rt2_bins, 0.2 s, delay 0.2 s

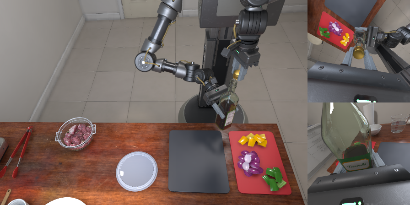R 505 -63 157, 84 48 -26, 50 -87 -1, 61. L 488 -63 366, 0 0 -100, -93 -36 0, 31. Camera 1135 -289 963, -65 -10 -76, -6 100 -8

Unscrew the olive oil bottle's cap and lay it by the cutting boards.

0 131 94 127 139 132 122 136 128 128 118 128 128 121 196
